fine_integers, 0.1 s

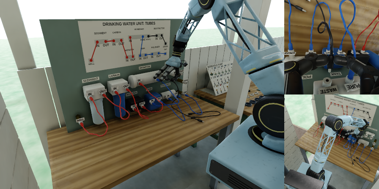R 725 -230 264, 4 24 -97, 6 97 24, 8, tips 0 -18 157, 30 126 156, 0 13 159, -30 127 155. Base. Camera 8 627 636, 71 -58 -39, -64 -76 -3
72546,-23028,26449,998,30895,3778,831,0,-1817,15658,3034,12590,15553,0,1344,15880,-3034,12672,15481,0,0,0

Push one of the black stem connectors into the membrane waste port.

73363,-23144,26433,1112,30771,3881,0,0,-332,14903,3034,12591,15552,0,-1057,14368,-3034,12676,15476,3,0,1
